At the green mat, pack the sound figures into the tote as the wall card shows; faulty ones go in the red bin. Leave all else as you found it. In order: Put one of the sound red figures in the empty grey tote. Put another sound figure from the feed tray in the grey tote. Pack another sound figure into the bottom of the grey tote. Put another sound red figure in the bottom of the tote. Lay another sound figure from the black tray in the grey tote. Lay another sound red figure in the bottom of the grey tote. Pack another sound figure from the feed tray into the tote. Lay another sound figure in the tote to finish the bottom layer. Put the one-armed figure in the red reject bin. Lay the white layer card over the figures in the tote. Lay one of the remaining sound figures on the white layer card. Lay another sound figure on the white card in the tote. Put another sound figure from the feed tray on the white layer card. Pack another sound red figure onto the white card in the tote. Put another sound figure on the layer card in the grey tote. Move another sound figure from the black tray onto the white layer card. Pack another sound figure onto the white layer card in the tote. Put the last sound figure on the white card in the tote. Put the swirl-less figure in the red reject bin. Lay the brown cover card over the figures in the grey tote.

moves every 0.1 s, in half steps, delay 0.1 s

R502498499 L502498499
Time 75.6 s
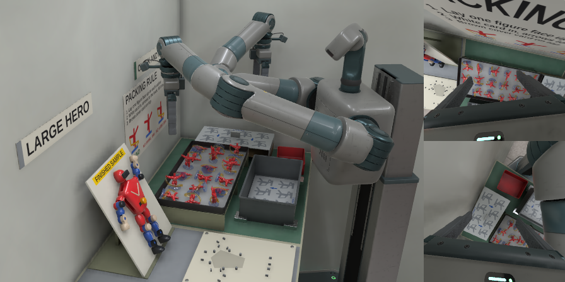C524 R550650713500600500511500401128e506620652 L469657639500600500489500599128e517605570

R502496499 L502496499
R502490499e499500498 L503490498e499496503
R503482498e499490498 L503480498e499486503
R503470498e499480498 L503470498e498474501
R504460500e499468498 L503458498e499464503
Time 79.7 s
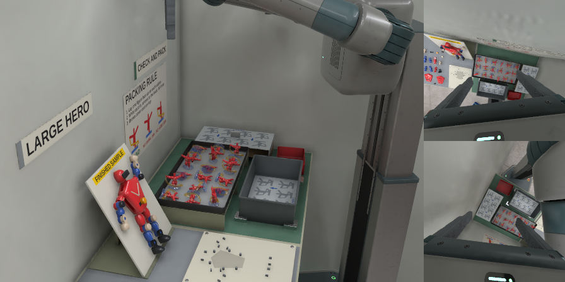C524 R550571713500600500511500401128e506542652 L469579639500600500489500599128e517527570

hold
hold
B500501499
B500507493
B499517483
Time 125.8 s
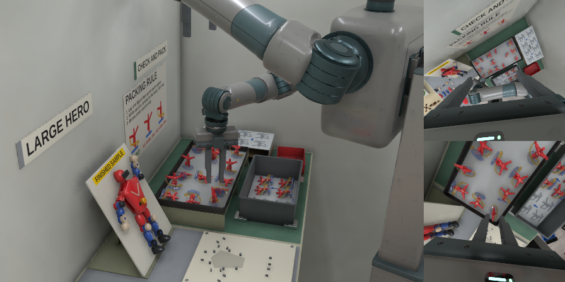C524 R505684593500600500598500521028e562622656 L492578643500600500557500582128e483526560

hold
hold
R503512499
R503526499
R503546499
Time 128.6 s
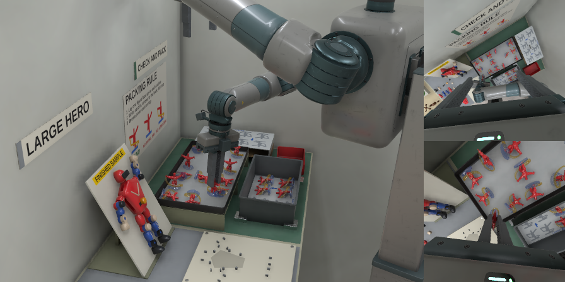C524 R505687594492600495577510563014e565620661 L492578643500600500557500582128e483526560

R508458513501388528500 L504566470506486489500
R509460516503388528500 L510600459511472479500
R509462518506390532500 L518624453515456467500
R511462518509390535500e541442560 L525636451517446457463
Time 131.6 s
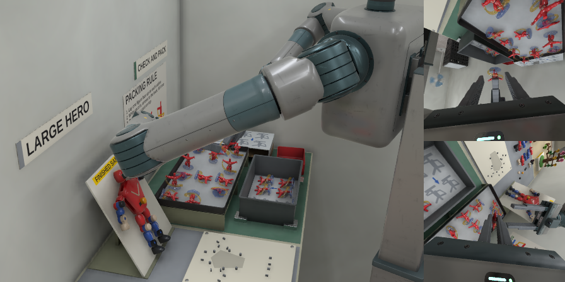C524 R516664617447575461435435462014e604575698 L504661608576545547441516579062e462610494

L552528528
L551528530
L546524526
L535518520
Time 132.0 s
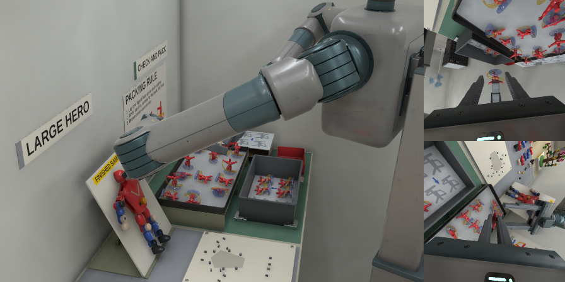C524 R516664617447575461435435462014e604575698 L510665612576546547442516580062e464613498

L525512513
hold
hold
hold
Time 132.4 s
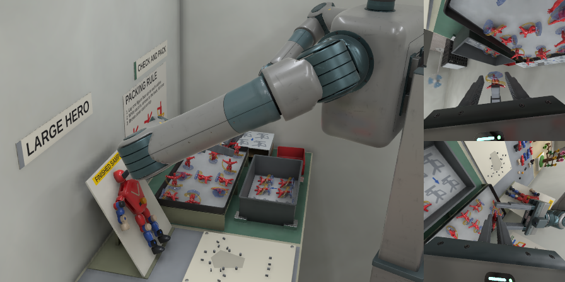C524 R516664617447575461435435462014e604575698 L515668615576545547441516580062e465615501

hold
L503498499500500500483
hold
hold
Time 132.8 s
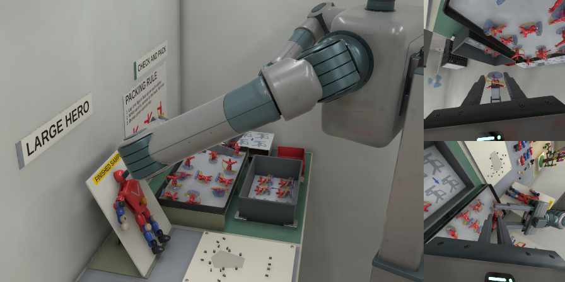C524 R516664617447575461435435462014e604575698 L515668615576546547441516580048e465616501

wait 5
L503496497
hold
hold
hold
R501500498500500500511
hold
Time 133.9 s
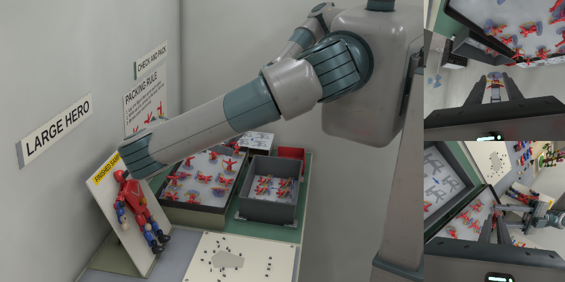C524 R516663617447575461435435462014e604575698 L515668615576546547441516579048e465615501

hold
hold
R503496499
R511484504e505478504
R523470514500502500500e519464506 Le496494505
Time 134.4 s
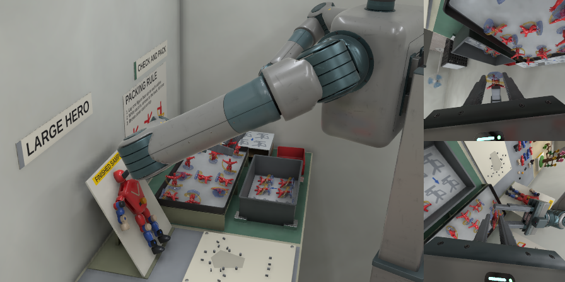C524 R516664617447575461435435462025e604575698 L515668615576545547441516580048e465615501

R539448528495512490500
R552436541488528479500 L503500497498500499500
R551446549479548463500 L512506496492496499500
R544468551472568452500 L523516493481490500500
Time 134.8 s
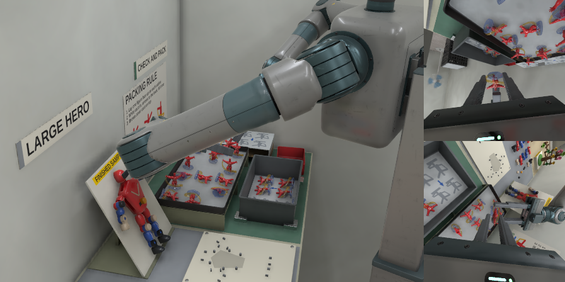C524 R520658620448576462431436466025e609568699 L515668615576546547442516580048e464615501

R528496549470580446500e508474501 L532526492460478499500e494486506
R516516547470588444503e488490498 L537534489439468499500e475440532
R506530544472590444500e472500495 L540536488425456498500e468414552
R503538541474592445500e464510494 L538536487420448498500e462386574
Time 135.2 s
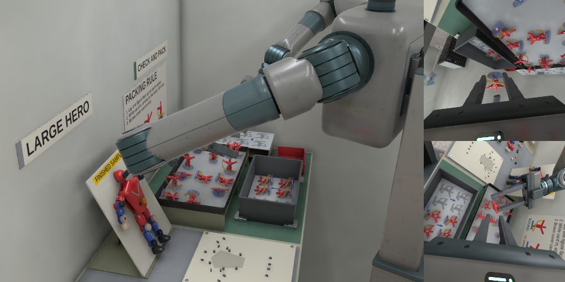C524 R525655628456584468411455505028e613562700 L519671614572552545435529571048e463612502

R501540536479592451500e460518495 L537536485420442500500
R497540533482590454500e454518493 L537536485423440502500
R497540528485588457500 L535534484429440504500e493368622
R495538526488584460500 L533532484433438505500e507364635
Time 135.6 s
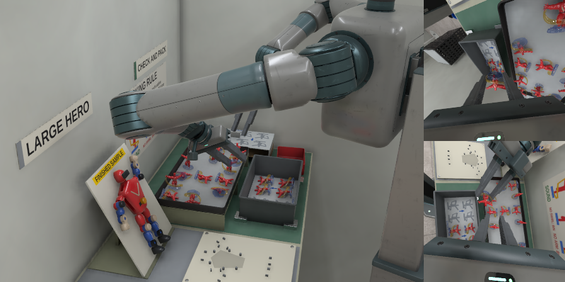C524 R525661635466591475416483552028e608564699 L525677613561570538421551533048e458594514

R494538523491582463500 L530530485439438507500e524370643
R495534521494578468500 L528526486445440507500e539382642
R496534520497574472500 L526526486451442509500e540420615
R494532519498572474500 L526524486455442508500e535474579
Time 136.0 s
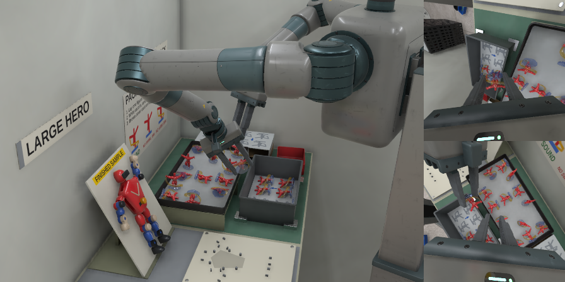C524 R524667639476596482445502584028e601567698 L530682611548582530416553490048e460575535

R494534519500576475500 L529526484454436512500e521534539
R492536518501582473500 L530526485453430514500e517578518
R489540520503590472500 L530530485452420518500
R489542521505596472500 L532530486453414520500
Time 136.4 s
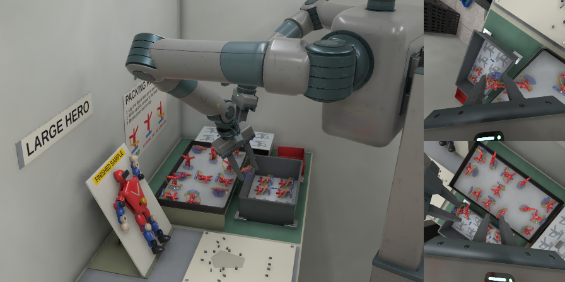C524 R523673642485598489482508598028e595570696 L534686609535591521422541452048e464574544

R490542522508594475500 L534532486456408525500
R493542521510586478500 L537532485461406529500
R492536516508568484500 L536530487467412529500e566544581
R491532514508548490500 L534526486474422527500e564536574
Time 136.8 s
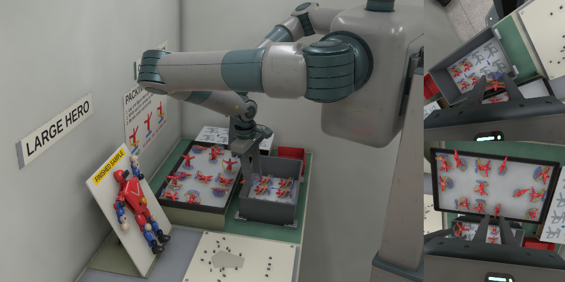C524 R521679646495600497531505595028e587575693 L539691607517598510450517415048e471584553

R491524508506528496500 L532522487482440521500
R494514504503514497500 L527518488488458517500
L522514491
L513508494496488505500
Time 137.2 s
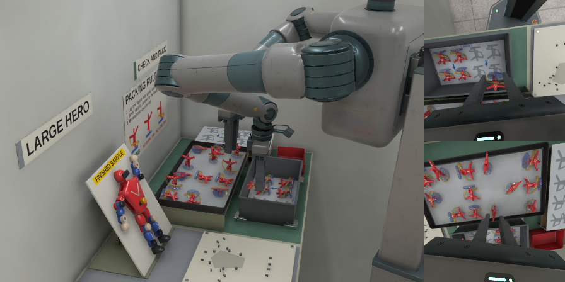C524 R520684648500600500551500586028e583578690 L544695606502600501482502402048e480589563

L506502496499494502500
L503500497
hold
hold
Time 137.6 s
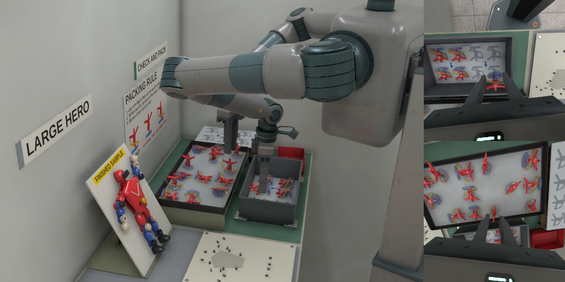C524 R520684648500600500551500586028e583578690 L545697605500600500488500401048e482591565

L501500496
L501512498
R501500496 L501528498
R501512496 L501556498
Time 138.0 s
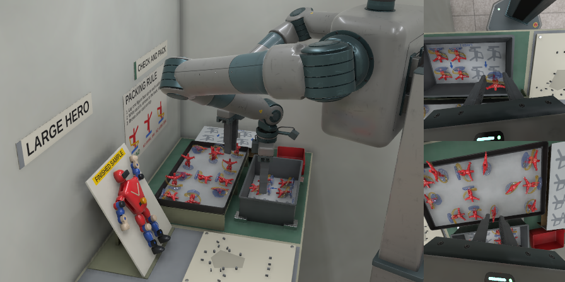C524 R520684648500600500551500586028e583578690 L545697605500600500488500401048e482591565

R501526496e491514495 L501576498e516552495
R501544498e490522492 L499586496
R501556498 L499584496e518570485
R501558496 L501572498e515576473
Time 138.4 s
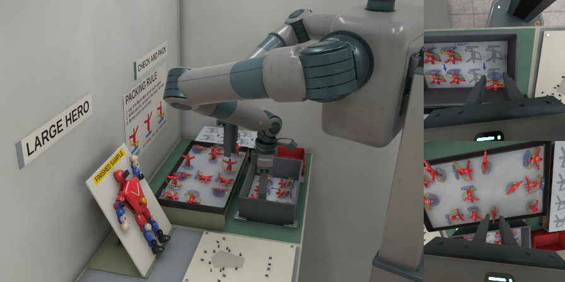C524 R520688648500600500551500586028e582580690 L545708605500600500488500401048e484598564

R501552496 L501560498e513568473
R499538496 L501544498
R501528496 L501530496
hold
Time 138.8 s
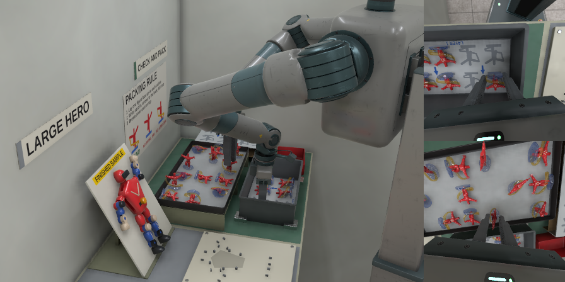C524 R520696648500600500551500586028e581584688 L545718605500600500488500401048e486608561

hold
hold
hold
R501498498502500501483 L501500498500500500510
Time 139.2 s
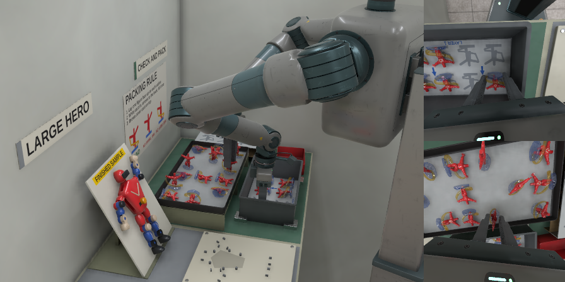C524 R520698648500600500551500586028e580586688 L546719605500600500488500401048e487610561

L501500498500500500506
R501498498
R501498498500500500500
hold
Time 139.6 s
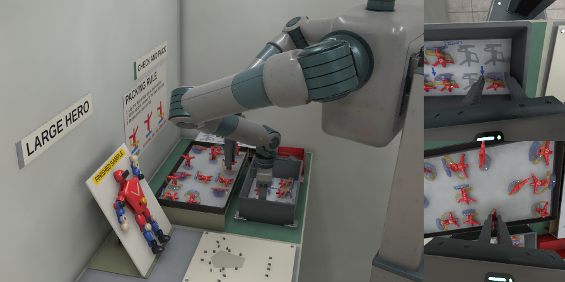C524 R520698648500600501551500586014e580586688 L546719605500600500488500401058e487610561

hold
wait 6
L499498496
hold
hold
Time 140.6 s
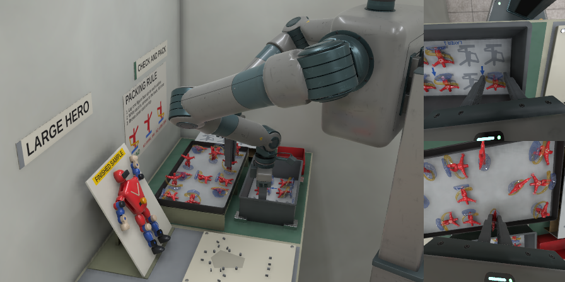C524 R520698648500600500551500586014e581586688 L545719605500600500488500401054e487610561

hold
hold
R501484496 L499484497
R501468492494498500500 L499466497500502500500
R499452477476492496500 L497430501505510497500
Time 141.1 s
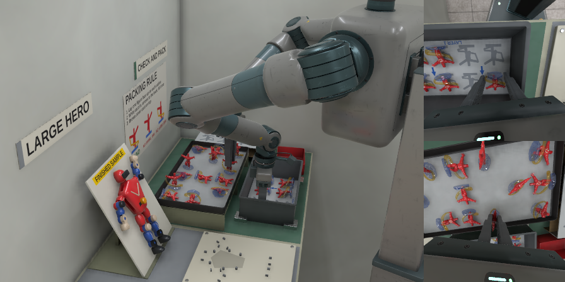C524 R520697648500600500551500586014e581586688 L545718605500600500488500401054e487610560

R500446456454486491500 L493400502512522496500e456428494
R499450434434480488500 L482382504523544493500e435406474
R498456419419476490500 L468380502534564493500e419394452
R495464408411474493500 L451386496542578495500e409392425
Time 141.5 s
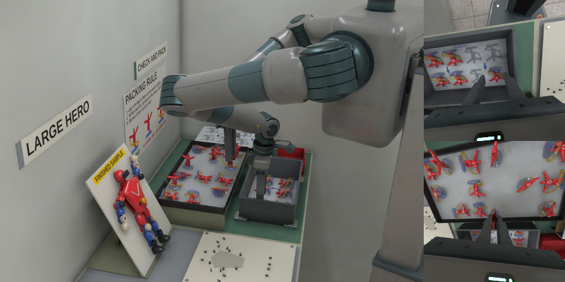C524 R520690642506597478546517587014e584584690 L544705606502600507475507403054e481601559

R495470403408476497500 L438394490547582499500e406394403
R493474403407478500500 L430402483550584502500
R494476405406480502500 L425408479551584506507e416422362
R495478408408482505500 L424414474552580509500e422458330
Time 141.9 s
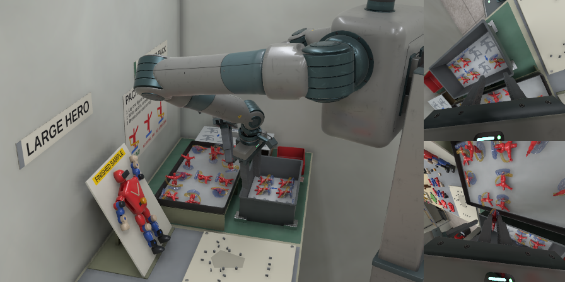C524 R519686628514577438536555576014e586596688 L534689605511595528438528427054e467586547

R495480414411484506500 L425422473552574513500e432484313
R495484422420488507500 L427434471548564514500e451498321
R495486433433490505500 L434446471540550513500e466496345
R497492446450494504500 L448460474528534511500e480496384
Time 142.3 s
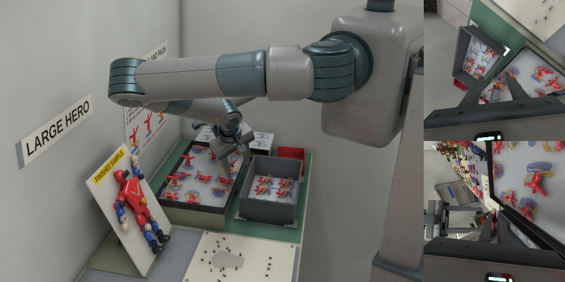C524 R518684616519542411529584546014e582613678 L523677601519586546415538465061e456580521

R499496458468496502500 L463474479e489498420
R501498473482498502500 L479486487
hold
hold
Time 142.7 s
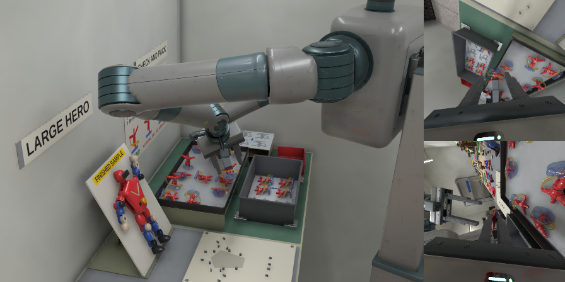C524 R518683610520526406527591531014e578622670 L517673598522583552410537478061e454580505

hold
hold
L504510506
L508524513
L514542526
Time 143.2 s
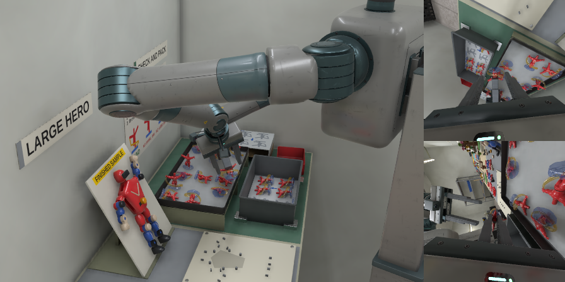C524 R518683610520525405527591530014e578623669 L516673598522583552410537478061e454580504

L516552533e513544542
L516554535
L515548530
L514536522
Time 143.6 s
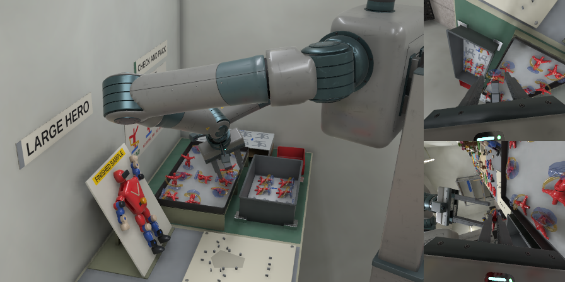C524 R518683610520526406527591531014e578623669 L518680603522583552410537478061e455587509

L508524513501500503500
L506512506
L503506503
hold
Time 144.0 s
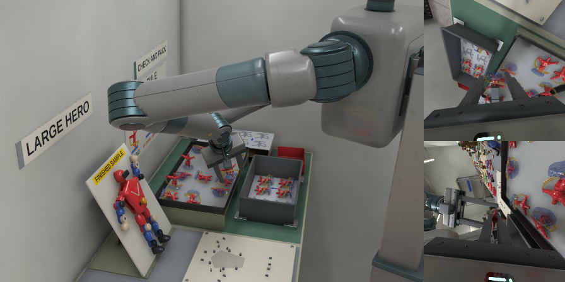C524 R518683610520526405527591531014e578623669 L520685606521583552410537478061e457591512

hold
hold
L503498499500500500483
hold
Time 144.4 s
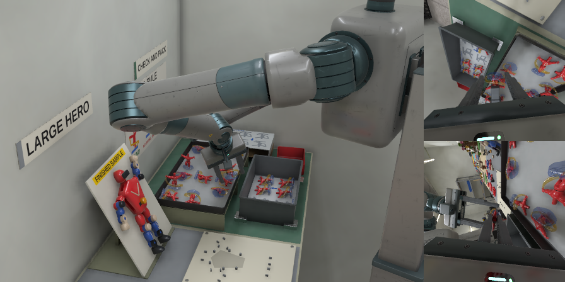C524 R518683610520526405527591530014e578623669 L520686606521583552410537478061e457592513

hold
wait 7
R503498499500500500511
hold
hold
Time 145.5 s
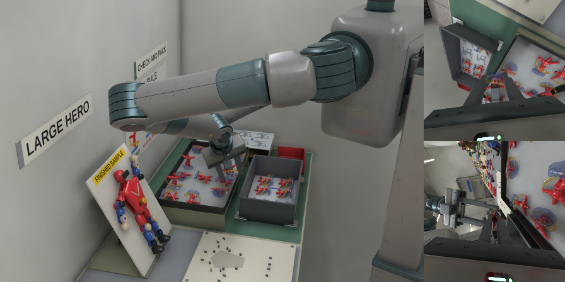C524 R518683610520525405527591530024e578623669 L520686606521583552410537478048e457592513

hold
R500496506
R497492520 L503498499
R489486539502500501500
R479482556504500501500
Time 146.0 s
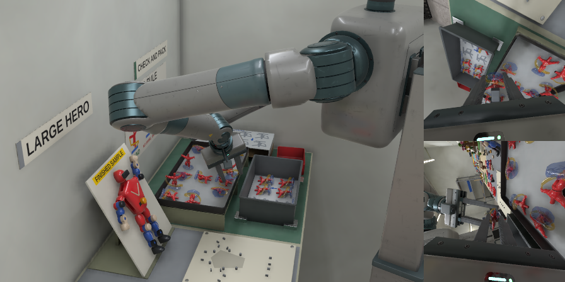C524 R517683611520525405527591530025e578623669 L520686606521583552410537478048e457592513

R460484556520500504500 L511500499498498499500
R440492541541500510500 L524504498494494498500
R421500522564498517500 L548510495485482493500e515526537
R413508509578498520500 L571518490470464488500e526542561
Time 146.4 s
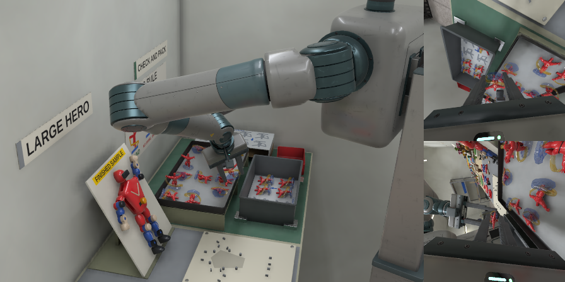C524 R511681619520536409525588540025e574618670 L521686606521583551410537476048e457593513

R408510503583498522503 L593522487458444486500e541560590
R407510500585498522500 L606524485448430485500e557570612
R407508500587498523500 L613526483445420488500e570576623
R407506500587496523500 L613526483444416490500e586578628
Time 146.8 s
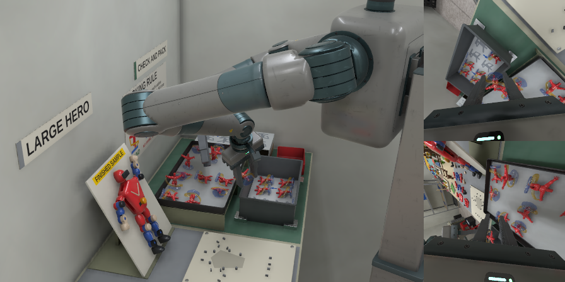C524 R497683620515573433516565574028e567604673 L534690605515591538424535445048e462601524

R408504498585496522500 L614526481447414495500e597578626
R410502497583496522500 L612524481449412500500e608580619
R417498497576496519500 L605520483456418504500e608572606
R425496496566496518500 L594518483461428508500
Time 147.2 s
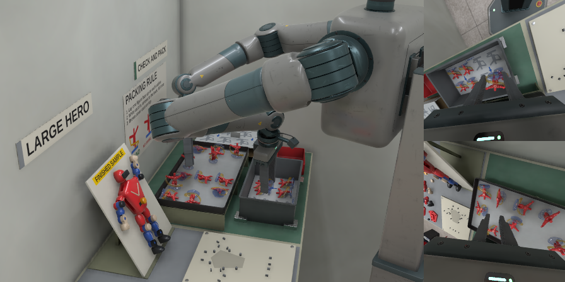C524 R483685620507596471508528596028e554588668 L551694602506599515459516411048e476613543

R438494496551498513500 L578514488472446508500
R451494494535498510500 L560510491481464506500
R466496495 L542506495
R480496496509500503500
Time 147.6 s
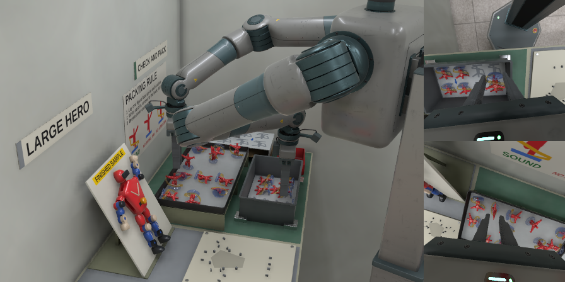C524 R474684619501600497506502600028e542579656 L563696601500600501486501401048e490621555

hold
R499498497
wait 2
L501512498
R503500499 L501528498
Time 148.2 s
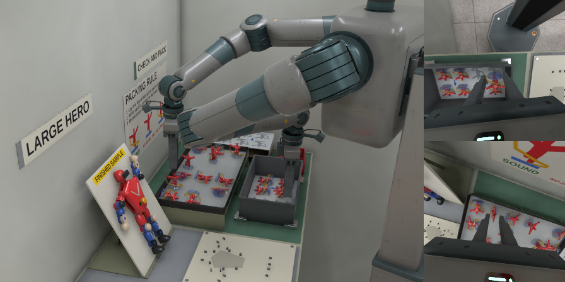C524 R472684619500600500506500600028e540579654 L565697601500600500488500401048e493623557

R503512499 L501556498
R503526499 L501578498
R501546498 L501586498e515534480
R501558498 L501584498e516532482
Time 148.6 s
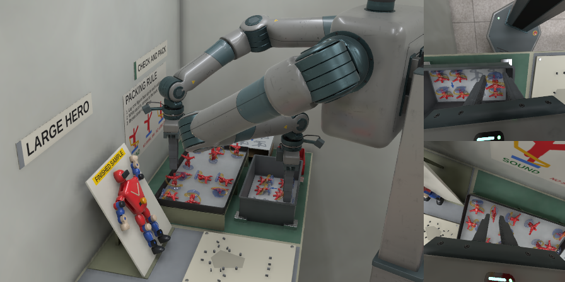C524 R472685619500600500506500600028e540580653 L565703601500600500488500401048e495626556

R501560498 L501572498e513526485
R503554499 L503560499
R501538496 L503542499
R503526497 L503528499
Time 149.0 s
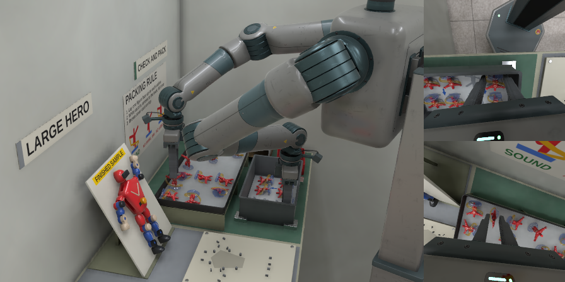C524 R472694619500600500506500600028e539586651 L565715601500600500488500401048e497631553

L501516498
R503506499
L501502498
hold
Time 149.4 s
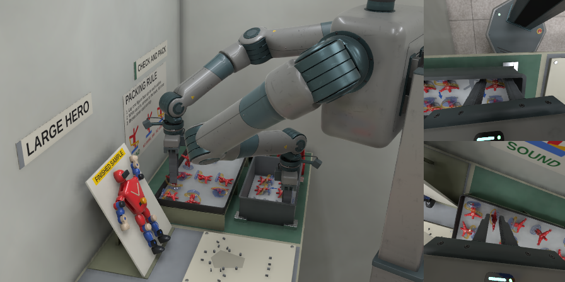C524 R472698619500600500506500600028e539588650 L565719601500600500487500401048e498633552

R503498499500500500483 L501500498500500500510
L501500498500500500506
hold
hold
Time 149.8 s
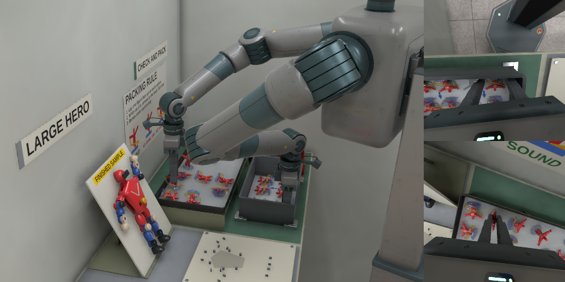C524 R472698619500600500506500600014e539589650 L565719601500600500487500401055e498633552

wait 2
R503486499 L503482499
R507476498498500499500 L500464500502502501500
R535464497484500497500 L497430501507510498500
R567462495467502493500 L489402502512524496500e446442503
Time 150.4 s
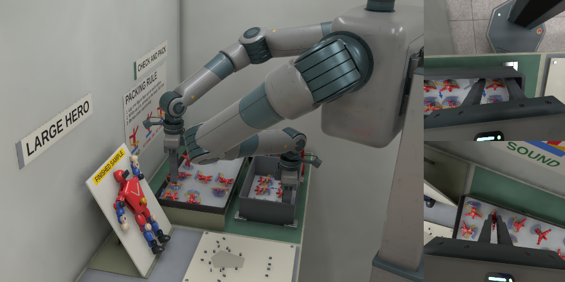C524 R472697619500600500506500600014e540588650 L565718601500600500487500401054e498632553

R600464491443504487500 L473384506523544493500e419420490
R620468490425504483500 L457380509534564494500e398402472
R631470487413504481500 L437386511544576496500e385392447
R633472486408504479500 L423392508549584500500
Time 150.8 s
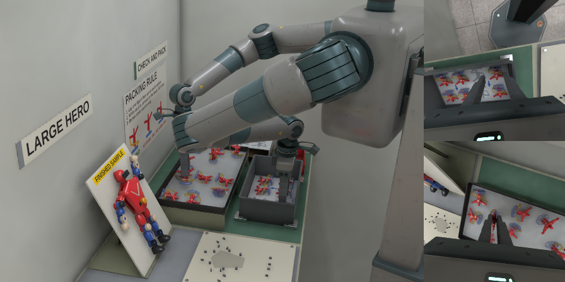C524 R484692618505597478508521597014e550588664 L561703602503599510470510405054e488622552

R633470486406504479500 L411400508551584505500
R633470488404504478500 L405408506552584509507e389386391
R632470490406504479500 L401416507552580513500e400388382
R628470495408504479500 L401424507552574515500e414392378
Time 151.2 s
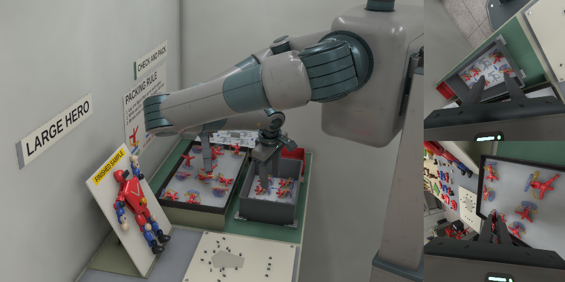C524 R504688616514576436515562577014e570602676 L549687603512594532433531432055e470606539

R619474498418502481500 L410436505547564516500e433406387
R604478499432502483500 L418446504539550515500e451434395
R582484500453500488500 L438460502528534511500e467460415
R561488501473500493500 L454472499e479480436
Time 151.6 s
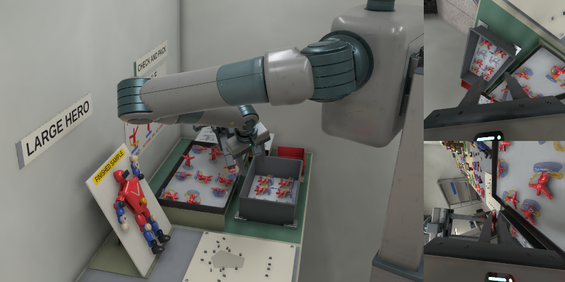C524 R522684616519540410524587543014e584616677 L535677605519585549413538469061e459591522

R538494500486500497500 L473484499
L485492499504504501500
hold
hold
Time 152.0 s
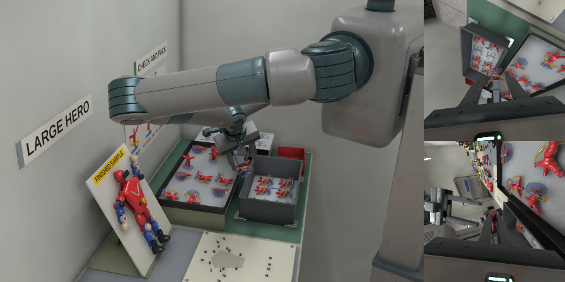C524 R529683616520528406526591533014e589620678 L529674605521582553409537479061e457589514

hold
hold
L504512506
L508524513
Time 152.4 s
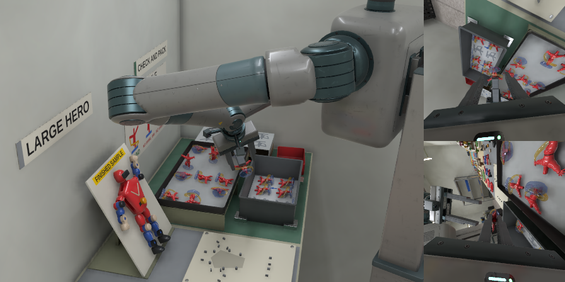C524 R530683616520528406526591532014e589620678 L528673605521582554409537480061e457589514

L513542525
L516552533e519540538
L516554535
L515548530
